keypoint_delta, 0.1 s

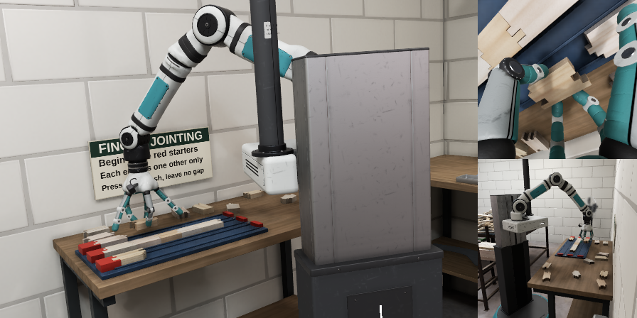R -316 374 1339, 0 100 1, -56 0 83, 47, tips 0 -33 147, 100 -32 139, 18 25 147, -18 25 147, -105 -34 136. Base. Camera 439, -1 15 99, 100 7 0

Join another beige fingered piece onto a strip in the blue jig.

R493501490491500512507501486t500504499i500500500m500497499r500497499l500500500 B500500500
